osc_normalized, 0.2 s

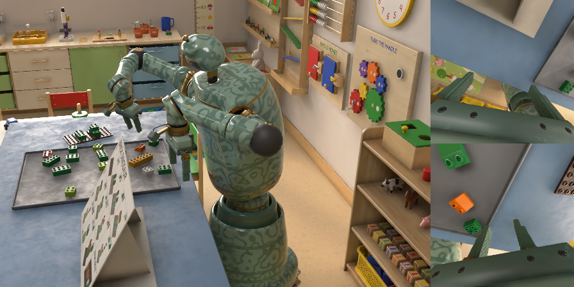R 392 -278 70, -27 -16 -95, 48 -88 1, 45. L 393 299 163, 0 0 -100, 0 -100 0, 110. Base. Camera 819 1597 893, -35 -83 -43, -92 39 0

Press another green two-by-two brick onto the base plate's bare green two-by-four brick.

[-0.179, 0.186, -0.038, -0.058, 0.096, 0.118, 0.19, 0.000, 0.000, 0.000, 0.000, 0.000, 0.000, -1.00, 0.000, 0.000, 0.000]
